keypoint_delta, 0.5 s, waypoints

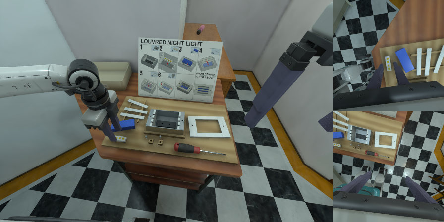R 227 186 143, 0 100 0, 100 0 -6, 128. L -200 432 271, 0 100 0, 14 0 99, 38. Base. Head 4 48. Camera 1299, 0 74 67, 100 0 0

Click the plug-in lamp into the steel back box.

L500533499501499501501500501 B500500500
